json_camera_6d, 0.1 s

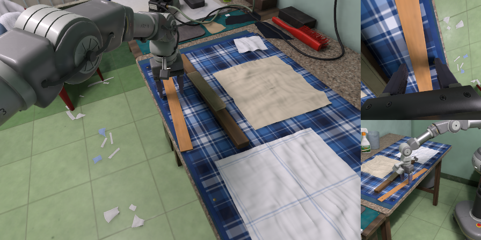R -31 -97 806, 10 67 73, -97 21 -7, 58. Camera 544, -9 -67 -73
{"arm": {"position": [-0.031, -0.097, 0.806], "rotation": [0.201, 0.707, -0.678, -0.975, 0.213, -0.067], "gripper": 0.058}}

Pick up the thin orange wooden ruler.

{"arm": {"position": [-0.031, -0.092, 0.812], "rotation": [0.201, 0.708, -0.677, -0.975, 0.213, -0.067], "gripper": 0.058}}
